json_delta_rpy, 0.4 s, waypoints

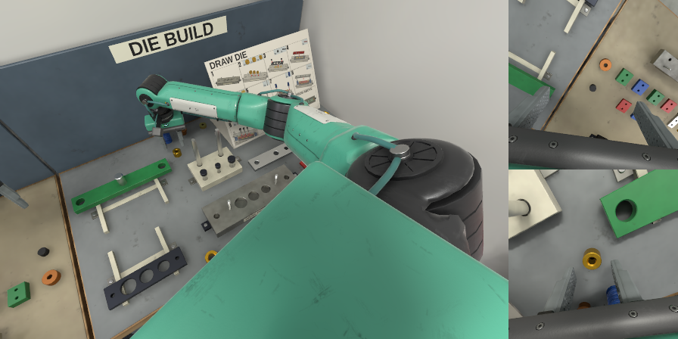R 707 -292 57, 0 0 -100, 50 87 0, 46. L 600 141 254, 0 0 -100, -15 99 0, 110. Base. Head -47 53. Camera 108 -55 685, 41 -44 -80, -73 -69 0

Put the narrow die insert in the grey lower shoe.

{"right": {"position": {"x": -2.4, "y": -1.5, "z": -32.2}, "rotation": {"roll": 0.0, "pitch": 0.1, "yaw": 0.0}}, "left": {"position": {"x": 0.4, "y": 0.1, "z": -0.3}}, "base": {"forward": -0.1, "left": 0.0, "turn_left": 0.0}, "head": {"pan": 0.2, "tilt": -0.1}}
